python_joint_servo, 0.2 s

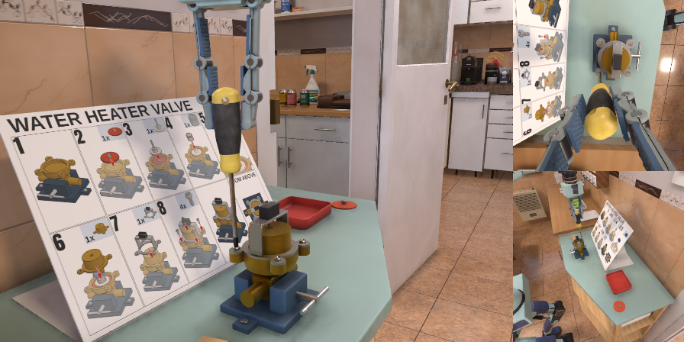R joints -24 26 6 66 -3 87 110, 508 253 1106, 0 0 -100, -99 -16 0, 33. Torso joints 284. Base. Camera 240 718 1157, 44 -87 -23, -90 -44 -3
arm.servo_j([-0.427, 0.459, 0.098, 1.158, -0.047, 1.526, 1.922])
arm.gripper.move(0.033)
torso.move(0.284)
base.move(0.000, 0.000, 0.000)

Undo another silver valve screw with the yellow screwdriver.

arm.servo_j([-0.376, 0.471, 0.182, 1.153, -0.088, 1.526, 1.441])
arm.gripper.move(0.023)
